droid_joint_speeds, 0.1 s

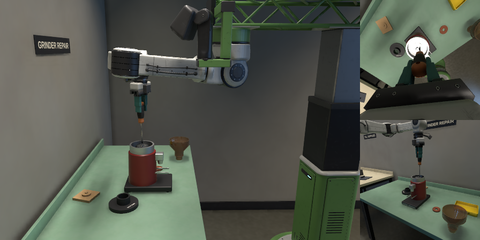R joints -22 95 89 108 -95 -90 124, 679 -229 375, 0 0 -100, -52 -86 0, 31. Torso joints 502. Base. Camera 541 1062 640, -3 -97 -24, -100 3 0

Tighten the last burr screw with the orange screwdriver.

[0.00, 0.07, -0.11, -0.02, -0.10, -0.08, 0.10, 0.77, -0.014, 0.000, 0.000, 0.00]
